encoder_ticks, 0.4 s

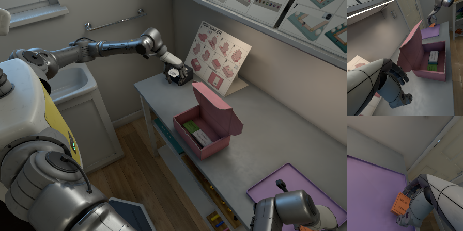R joints 37 70 -62 90 32 -50 81, 671 -529 852, 2 -1 -100, 88 -47 2, 53, tips 12 13 134, 25 82 136, 7 83 135, -11 83 131. L joints 40 58 -37 112 73 -64 6, 635 235 980, -6 -6 -100, -70 72 1, 32, tips 15 -26 134, 25 -75 135, 7 -75 136, -11 -75 131. Torso joints 772. Base. Camera 212 -545 1637, 32 63 -71, 86 -51 -7
2468,2846,1340,3077,2416,1481,2970,53,12,13,134,25,82,136,7,83,135,-11,83,131,2507,2710,1623,3318,2875,1320,2121,32,15,-26,134,25,-75,135,7,-75,136,-11,-75,131,772,0,0,2048

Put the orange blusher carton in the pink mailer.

2471,2845,1342,3187,2385,1418,2989,38,12,29,132,24,74,135,6,78,134,-11,81,131,2463,2705,1664,3317,2861,1369,2218,33,14,-26,134,24,-74,135,7,-74,135,-11,-75,131,772,0,0,2048
